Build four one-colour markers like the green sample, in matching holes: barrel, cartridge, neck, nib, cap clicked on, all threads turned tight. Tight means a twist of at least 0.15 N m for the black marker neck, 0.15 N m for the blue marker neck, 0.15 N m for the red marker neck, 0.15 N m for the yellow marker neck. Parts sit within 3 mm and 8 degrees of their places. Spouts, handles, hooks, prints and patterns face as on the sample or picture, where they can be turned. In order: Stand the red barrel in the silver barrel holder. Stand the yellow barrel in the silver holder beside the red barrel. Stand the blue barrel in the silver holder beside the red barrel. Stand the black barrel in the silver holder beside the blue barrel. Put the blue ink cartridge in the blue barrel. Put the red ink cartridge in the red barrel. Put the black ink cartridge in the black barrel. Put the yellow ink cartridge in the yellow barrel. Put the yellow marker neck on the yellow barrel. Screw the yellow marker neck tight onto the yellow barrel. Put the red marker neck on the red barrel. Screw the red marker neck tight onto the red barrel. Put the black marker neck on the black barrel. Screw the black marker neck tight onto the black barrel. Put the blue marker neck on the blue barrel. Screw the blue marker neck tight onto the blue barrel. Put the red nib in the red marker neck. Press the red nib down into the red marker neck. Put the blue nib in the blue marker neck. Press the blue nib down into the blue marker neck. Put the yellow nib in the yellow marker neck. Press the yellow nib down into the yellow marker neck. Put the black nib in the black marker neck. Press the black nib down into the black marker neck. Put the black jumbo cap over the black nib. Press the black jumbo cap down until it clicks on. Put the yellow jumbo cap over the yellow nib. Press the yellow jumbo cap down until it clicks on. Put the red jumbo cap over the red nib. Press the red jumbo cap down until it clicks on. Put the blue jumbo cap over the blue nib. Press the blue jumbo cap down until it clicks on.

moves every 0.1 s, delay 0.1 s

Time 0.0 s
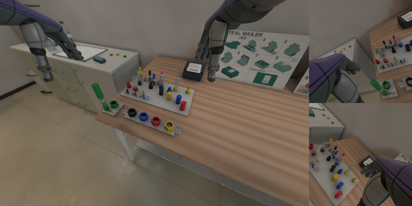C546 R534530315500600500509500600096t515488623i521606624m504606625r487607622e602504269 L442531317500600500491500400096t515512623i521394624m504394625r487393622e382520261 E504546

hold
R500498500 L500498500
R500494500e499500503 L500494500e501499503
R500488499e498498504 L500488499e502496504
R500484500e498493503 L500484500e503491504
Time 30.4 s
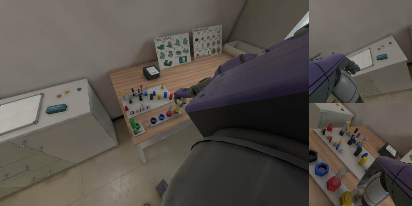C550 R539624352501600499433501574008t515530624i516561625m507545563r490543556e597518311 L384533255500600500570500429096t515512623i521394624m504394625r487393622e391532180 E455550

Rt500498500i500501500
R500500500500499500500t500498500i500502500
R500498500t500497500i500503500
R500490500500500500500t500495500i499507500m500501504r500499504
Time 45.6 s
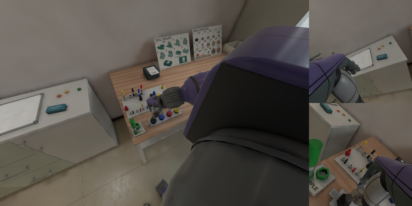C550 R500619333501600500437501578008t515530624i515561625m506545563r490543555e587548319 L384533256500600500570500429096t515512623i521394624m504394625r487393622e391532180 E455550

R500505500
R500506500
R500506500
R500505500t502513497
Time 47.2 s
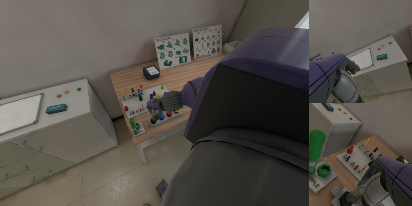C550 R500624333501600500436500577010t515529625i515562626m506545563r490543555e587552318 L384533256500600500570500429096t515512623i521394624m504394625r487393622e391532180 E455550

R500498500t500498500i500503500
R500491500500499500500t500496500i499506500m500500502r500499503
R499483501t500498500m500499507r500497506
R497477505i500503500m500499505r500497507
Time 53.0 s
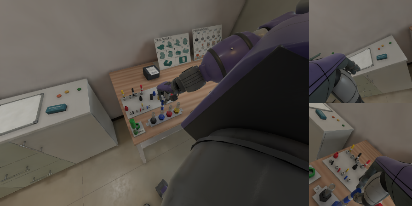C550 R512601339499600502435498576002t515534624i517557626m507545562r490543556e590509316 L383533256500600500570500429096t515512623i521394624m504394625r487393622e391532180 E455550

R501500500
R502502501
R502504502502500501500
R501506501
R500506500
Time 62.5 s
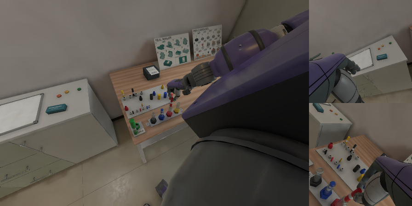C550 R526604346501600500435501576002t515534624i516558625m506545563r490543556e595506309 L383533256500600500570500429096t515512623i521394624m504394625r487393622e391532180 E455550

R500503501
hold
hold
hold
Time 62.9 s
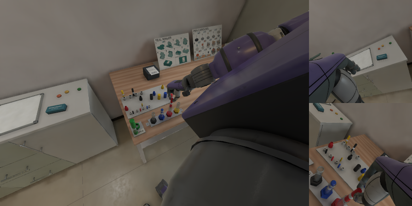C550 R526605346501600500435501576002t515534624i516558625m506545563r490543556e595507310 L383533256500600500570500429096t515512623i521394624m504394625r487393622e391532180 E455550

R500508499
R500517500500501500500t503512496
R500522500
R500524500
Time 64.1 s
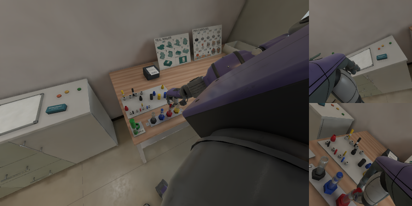C550 R526618346501600501435500576003t516534624i516558626m506545563r490543556e595518314 L383533256500600500570500429096t515512623i521394624m504394625r487393622e391532180 E455550

R499498501t500498500
R495493503500499500500t500498500i500502500
R489489507t500498500i500502500
R476489516t500495500i499506500m500500502r500499502
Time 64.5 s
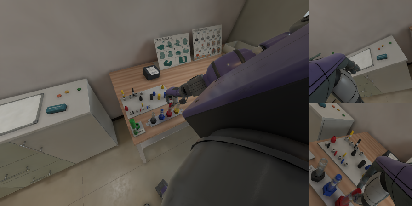C550 R524616347501600501434500575006t516531624i516560626m506545563r490543556e595518314 L383533256500600500570500429096t515512623i521394624m504394625r487393622e391532180 E455550

R464494525t500495500i499507500m500501504r500499505
R455498531500499501500t502506498m500500505r500499505
R449500535t505524498m500498507r500499506
R450506534500499500500t503521498r500499505
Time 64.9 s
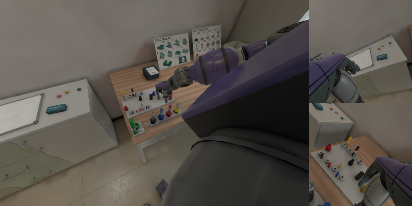C550 R512613356501600500433500575033t513508625i515566626m506546567r490542560e590527320 L383533256500600500570501429096t515512623i521394624m504394625r487393622e390532181 E455550

R453506532t501506500r500499504
R454505531t500501501m500500502r500499503e461542516
R455504530t499499501m500500502
R454505531501499501500m500500502
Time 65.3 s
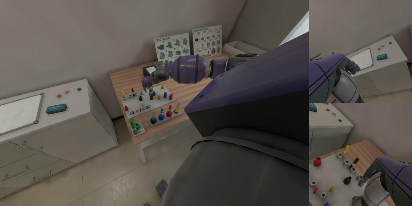C550 R489616372501600500433501574014t516527624i515568626m506543572r490540566e576549327 L383533256500600500570500429096t515512623i521394624m504394625r487393622e391532180 E455550

R455506531m500500502
R457506529
R460507527501500500500
R470508521
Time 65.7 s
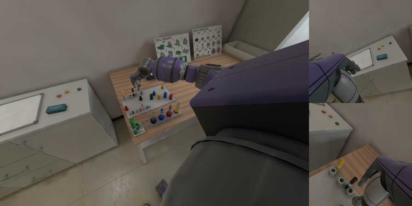C550 R470619385500600499432501573014t515527625i515568626m507543574r490540566e555560332 L383533256500600500570500429096t515512623i521394624m504394625r487393622e391532180 E455550

R480508513
R491505506
R497501502
R500500501
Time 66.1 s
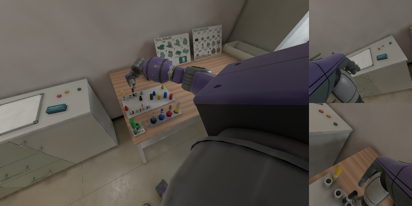C550 R462621390501600500432500573014t515527625i515568626m507543574r490540566e542563333 L383533256500600500570500429096t515512623i521394624m504394625r487393622e391532180 E455550

hold
R500502500
R500507500500499500500
R500512500
R499512500
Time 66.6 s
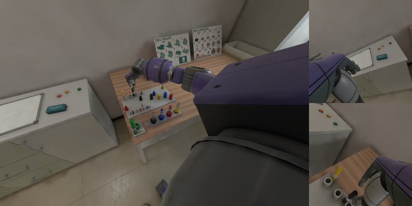C550 R462622390500600500431500573014t515527625i515568626m507543574r490540566e542564333 L383533256500600500570500429096t515512623i521394624m504394625r487393622e391532180 E455550

R500509500
R500505500
hold
hold
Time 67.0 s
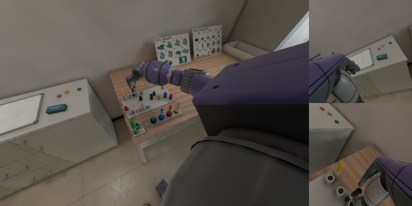C550 R462626390500600500431500573014t515527625i515568626m507543574r490540566e540565332 L383533256500600500570500429096t515512623i521394624m504394625r487393622e391532180 E455550

hold
Rt500506500i500494500
hold
Ri500493500
Rt500505500i501493500
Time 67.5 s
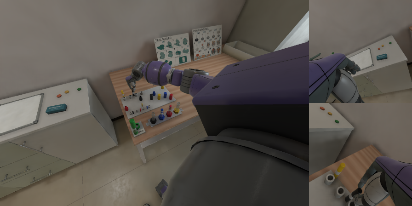C550 R462626390500600500431500573007t515531625i515563626m507543574r490540566e540565332 L383533256500600500570500429096t515512623i521394624m504394625r487393622e391532180 E455550

Rt500505500i501493500
Rt500503500
Rt501504498i501494498m500500499r500500499
Rt501509497i502490496m500500497r500500498
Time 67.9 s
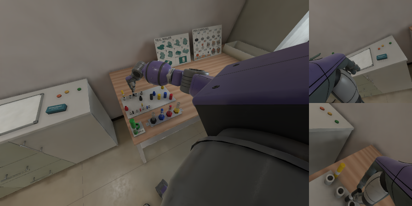C550 R462626390500600500431500573003t515533625i516559627m507543574r490540566e540565332 L383533256500600500570500429096t515512623i521394624m504394625r487393622e391532180 E455550

Rt501513495i502488495r500500497
Rm500500497r500500497
R500495500t501513496i502488496m500500497r500500497
R500486500500499500500m500500497r500500497
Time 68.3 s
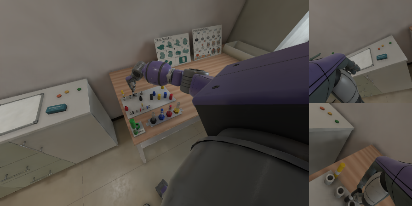C550 R462626390500600500431500573002t515534624i516558626m507543571r490540563e540565332 L383533256500600500570500429096t515512623i521394624m504394625r487393622e391532180 E455550

R505477494500498501500t501512497m500500497r500500497
R512470482500498501500e529486504
R520471471500497500500m500500497r500501497e539483502
R526476462500497500500
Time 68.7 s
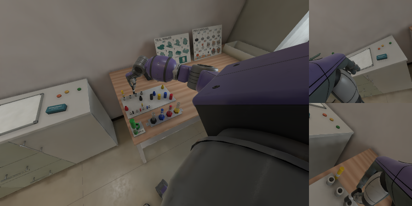C550 R466615385500600501429499571002t515534624i517558626m507543568r490540560e547561333 L383533256500600500570500429096t515512623i521394624m504394625r487393622e391532180 E455550

R528482458499497500500m500500497r500501498
R529484457499497500500
R530485456500497500500m500501498r500501499
R530486455
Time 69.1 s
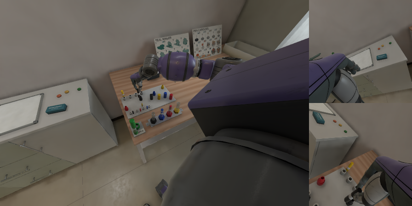C550 R478607366499600502426498567002t515534624i517558626m507544565r490541557e567553331 L384533256500600500570500429096t515512623i521394624m504394625r487393622e391532180 E455550

R530486455499498500500
R530486456499497500500t502512496m500501499r500501499
R530488457499497500500
R529492457499497500500
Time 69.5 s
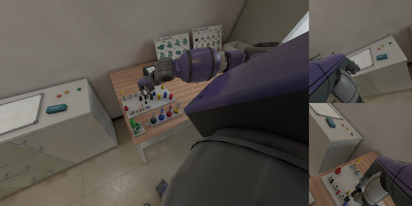C550 R491601347499600502424498565002t515534624i517558626m507545563r490542556e582540325 L383533256500600500570500429096t515512623i521394624m504394625r487393622e391532180 E455550

R524499464499497500500
R515506477499498500500
R508508488
R503505496499499500500
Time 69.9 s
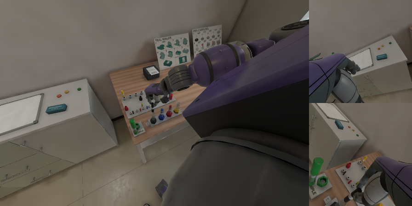C550 R499601334499600502422498562003t516534624i517558626m507545563r490543556e590527320 L383533256500600500570500429096t515512623i521394624m504394625r487393622e391532180 E455550

hold
hold
R500500500
R500502500
R500505501501501500500
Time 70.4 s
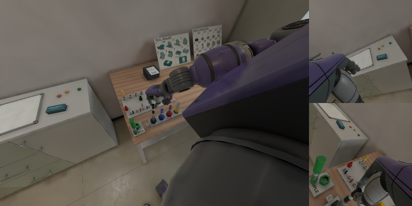C550 R500602333499600501421498562003t516534624i517558626m507545563r490543556e590526319 L384533256500600500570500429096t515512623i521394624m504394625r487393622e391532180 E455550

R500506501
R500505500
R500505500
R500505500
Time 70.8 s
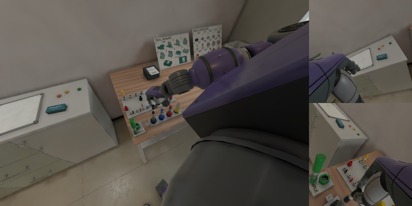C550 R500604333499600502422498562003t516534624i517558626m507545563r490543556e590528320 L384533256500600500570500429096t515512623i521394624m504394625r487393622e391532180 E455550

R500503500
hold
hold
R500508500
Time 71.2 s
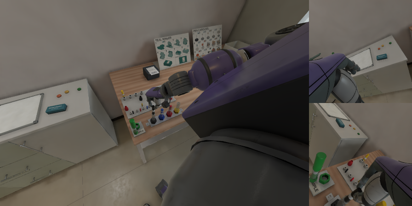C550 R500605333499600502422498562003t516534624i517558626m507545563r490543556e590528320 L384533256500600500570500429096t515512623i521394624m504394625r487393622e391532180 E455550

R500516500
R500521500500499500500
R500523500
R500520499
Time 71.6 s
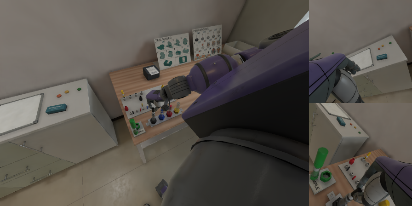C550 R500611333499600502421498562003t516534624i517558626m507545563r490543556e589532321 L384533256500600500570500429096t515512623i521394624m504394625r487393622e391532180 E455550

R500513500
R500507500
R500502500
hold
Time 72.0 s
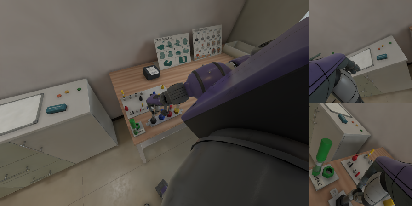C550 R500618333499600502421498561003t516534624i517558626m507545563r490543556e588536322 L384533256500600500570500429096t515512623i521394624m504394625r487393622e391532180 E455550

hold
Rt501506499i501493498
Rt501500500i500499500
R500499500500499500500t500499500i500501500
R499498501t500499500i500502500
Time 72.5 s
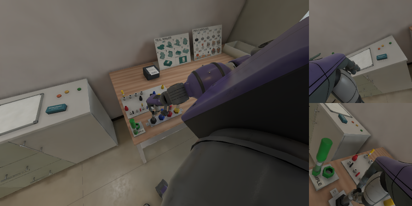C550 R500618333499600502421498561003t516534625i517558626m507545563r490543556e588536322 L384533256500600500570500429096t515512623i521394624m504394625r487393622e391532180 E455550

R495493504t500498500i500502500
R490489509t500498500i500503500
R479490519t499493499i499508499m500498503r500499504
R468494529t499495499i499507499m500499503r500498506
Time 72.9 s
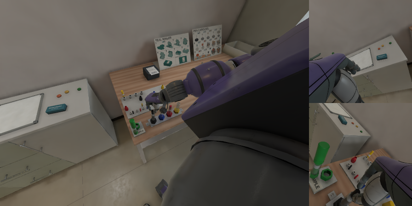C550 R498615335499600502421498561009t516529625i517561626m507545563r490543556e587536322 L384533256500600500570500429096t515512623i521394624m504394625r487393622e391532180 E455550

R461497535500501500500i499504499m500499507r500498508e472531514
R456500541t499523498i499501500m500499507e464531515
R456506539t500517498m500500507r500500504
R458505537500501500500t500506500m500500502r500500502
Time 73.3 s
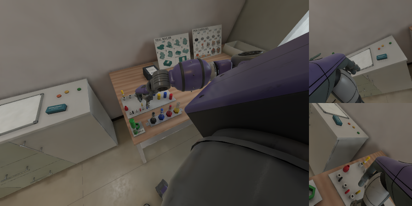C550 R483614349499600501421499561019t515521624i515568625m507543570r490540564e576549327 L384533255500600500570500429096t515512623i521394624m504394625r487393622e391532180 E455550

R461506535t500501501m499500502
R461505536501501500500m499500502
R460506536
R459506536500501500500
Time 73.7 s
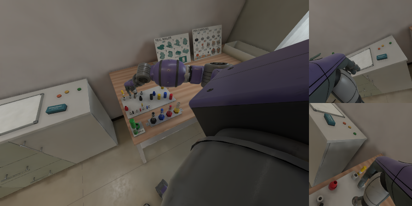C550 R465616365500600500422500562014t515526624i515568626m506543573r490540566e557559332 L383533256500600500570500429096t515512623i521394624m504394625r487393622e391532180 E455550

R462506534
R466507532501501500500
R474508524501502500500
R483508516
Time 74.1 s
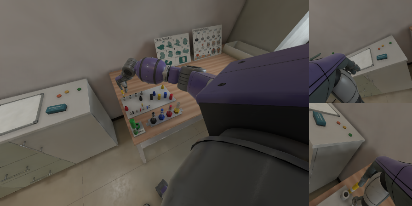C550 R448619380500600499422500563014t515526624i515568626m506543574r490540566e535563333 L383533256500600500570500429096t515512623i521394624m504394625r487393622e391532180 E455550

R492506508
hold
hold
hold
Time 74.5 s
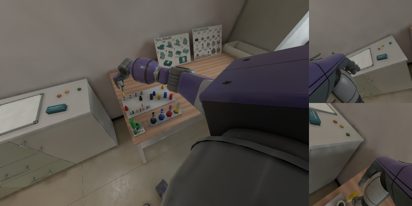C550 R444621385500600500423500564014t515526624i515568626m506543574r490540566e527563332 L383533256500600500570500429096t515512623i521394624m504394625r487393622e391532180 E455550

R501507501e499499501
R501512501
R500512501500500500500
R500510500
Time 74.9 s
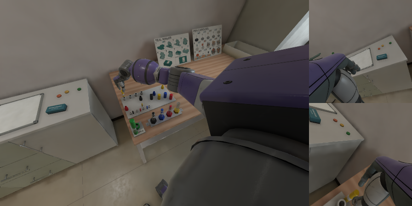C550 R444623385500600500423500564014t515526624i515568626m506543574r490540566e527563332 L383533256500600500570500429096t515512623i521394624m504394625r487393622e391532180 E455550

R500505500
hold
hold
Rt500503500i500497500
Rt500505500i500495500
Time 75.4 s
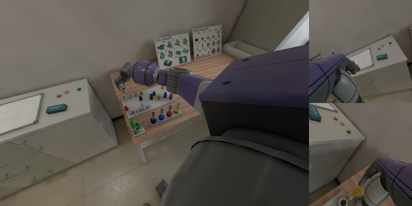C550 R444626385500600500423500564014t515526624i515568626m506543574r490540566e526564332 L383533256500600500570500429096t515512623i521394624m504394625r487393622e391532180 E455550

Rt500505500i500494500
Rt500505500i500494500
Rt500505500i500494500
Rt500504500i501494500
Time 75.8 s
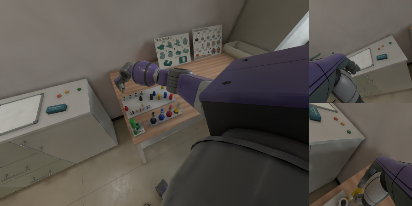C550 R444626385500600500423500564005t515532624i515561626m506543574r490540566e526564332 L383533256500600500570500429096t515512623i521394624m504394625r487393622e391532180 E455550

hold
Rt501504498i501495498m500500499
Rt501509497i501491497m500500497r500500498
Rt501512496i502489496r500500497
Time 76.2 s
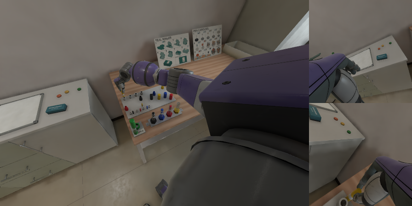C550 R444626385500600500423500564003t515533625i516559626m506543574r490540566e526564332 L383533256500600500570500429096t515512623i521394624m504394625r487393622e391532180 E455550

R500499500m500500497
R500491500t501512496i502489496m500500497r500500497
R501481500500501500500m500500497r500500497
R504471499500502500500m500500497
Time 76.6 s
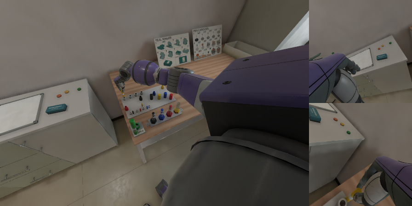C550 R444624385500600500423500564002t515534624i516558626m506544571r490540562e526564332 L383533256500600500570500429096t515512623i521394624m504394625r487393622e391532180 E455550

R510465497500503500500t501511497m500500497r500500497
R525469491500503500500
R540478486500503500500m500500497r500501497
R548487484500503500500
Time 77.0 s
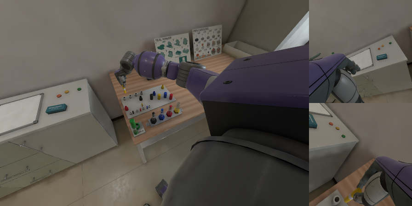C550 R452610382500600501426499568002t515534624i516558626m506544567r490541558e536559335 L383533256500600500570500429096t515512623i521394624m504394625r487393622e391532180 E455550

R551492483499503500500m500500497e556486497
R552494482499503500500r500501499e555481494
R552495482499503500500e553478490
R552495482499503500500m500501499r500501499
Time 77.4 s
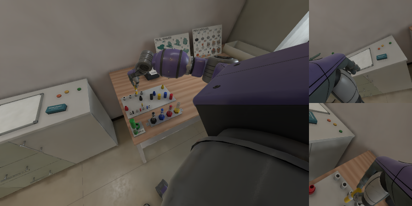C550 R474606374500600502430499571002t515534624i516558626m506544564r490542557e560554333 L384533255500600500570500429096t515512623i521394624m504394625r487393622e391532180 E455550

R552496482499503500500
R553495482500503500500
R552495483500503500500
R551495483499503500500
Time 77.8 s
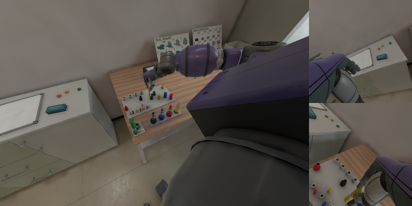C550 R497603366499600502433498574002t515534624i516558626m506545563r490543556e582540326 L384533256500600500570500429096t515512623i521394624m504394625r487393622e391532180 E455550

R552495483499503500500
R552495482499503500500
R551495482500503500500e519457469
R550496483500503500500e517464467
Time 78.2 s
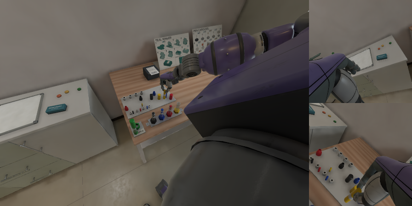C550 R520601358499600502437498577002t515534624i516558626m506545563r490543556e594518314 L384533256500600500570500429096t515512623i521394624m504394625r487393622e391532180 E455550

R546498485499503500500e514472469
R535501488499502500500e510483477
R523503492500502500500e507492485
R511503496
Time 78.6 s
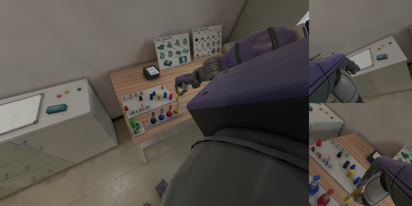C550 R537601352498600502440497580002t515534624i516558626m506545563r490543556e601506301 L383533256500600500570500429096t515512623i521394624m504394625r487393622e391532180 E455550

hold
hold
hold
R501502501
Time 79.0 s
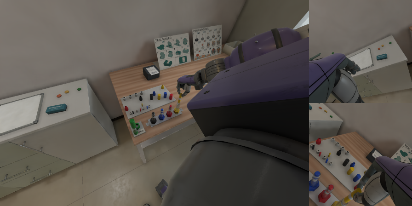C550 R539601352499600502440498580002t515534624i516558626m506545563r490543556e602505299 L383533256500600500570500429096t515512623i521394624m504394625r487393622e391532180 E455550

R501504501
R500504501
R500504501
R500504500
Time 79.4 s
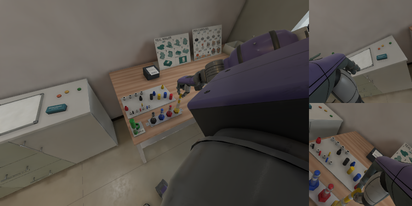C550 R539603352499600502440498580002t515534624i516558626m506545563r490543556e602506300 L383533256500600500570500429096t515512623i521394624m504394625r487393622e391532180 E455550

R500505500
R500504500
R500504500
hold
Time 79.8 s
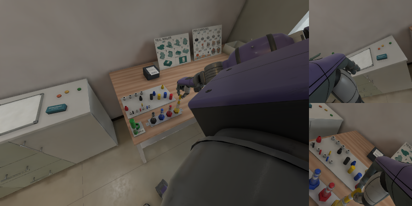C550 R539605352499600502440498580002t515534624i516558626m506545563r490543556e602508300 L383533256500600500570500429096t515512623i521394624m504394625r487393622e391532180 E455550

hold
hold
R500508500
R500517500500500501500
R500522500
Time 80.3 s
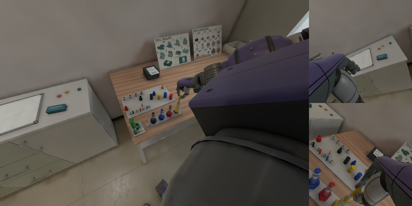C550 R539606352499600502440498580002t515534624i516558626m506545563r490543556e602510301 L383533256500600500570500429096t515512623i521394624m504394625r487393622e391532180 E455550

R500524500
R500520500
R500514500
R500507500
